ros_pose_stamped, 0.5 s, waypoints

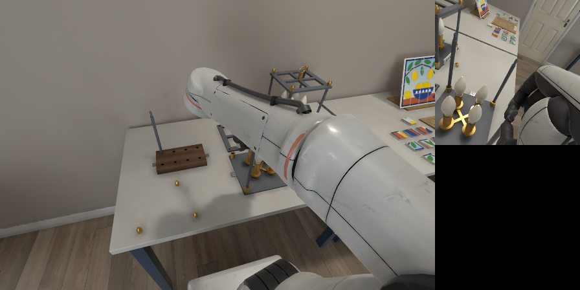R 428 -92 1060, 20 -9 -98, -18 -98 5, 0, tips 24 51 154, 26 78 156, 9 64 89, -14 61 79, -31 60 72. Base. Head -14 43. Camera 21 136 1496, 71 -18 -68, -25 -97 0
pose: {position: {x: 0.4280, y: -0.0918, z: 1.0599}, orientation: {x: 0.990, y: -0.088, z: 0.102, w: 0.034}}
gripper: {position: 0.0000}
thumb: {thumb_x: 0.0241, thumb_y: 0.0509, thumb_z: 0.1539}
index: {index_x: 0.0260, index_y: 0.0783, index_z: 0.1564}
middle: {middle_x: 0.0094, middle_y: 0.0641, middle_z: 0.0888}
ring: {ring_x: -0.0140, ring_y: 0.0613, ring_z: 0.0793}
little: {little_x: -0.0313, little_y: 0.0598, little_z: 0.0721}
base: {forward: 0.0000, left: 0.0000, turn_left: 0.000}
head: {pan: -0.250, tilt: 0.750}

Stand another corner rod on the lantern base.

pose: {position: {x: 0.4273, y: -0.0910, z: 1.0396}, orientation: {x: 0.990, y: -0.088, z: 0.102, w: 0.034}}
thumb: {thumb_x: 0.0241, thumb_y: 0.0529, thumb_z: 0.1528}
index: {index_x: 0.0260, index_y: 0.0753, index_z: 0.1554}
middle: {middle_x: 0.0094, middle_y: 0.0642, middle_z: 0.0887}
ring: {ring_x: -0.0142, ring_y: 0.0617, ring_z: 0.0790}
little: {little_x: -0.0308, little_y: 0.0598, little_z: 0.0721}
base: {forward: 0.0000, left: -0.0001, turn_left: 0.000}
